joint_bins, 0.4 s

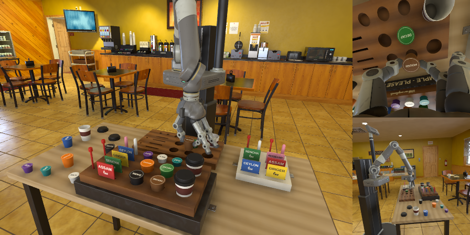R joints -35 37 9 116 -21 32 -49, 405 326 91, 0 -1 -100, -8 100 -1, 38, tips 0 -33 176, 30 108 170, 0 29 178, -30 107 170. Torso joints 847. Base. Camera 1004 790 478, -69 -62 -36, -67 74 1

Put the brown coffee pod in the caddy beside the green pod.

126 135 125 127 132 120 126 39 128 128 128 128 128 128 128 128 128 128 128 128 129 128 128 128
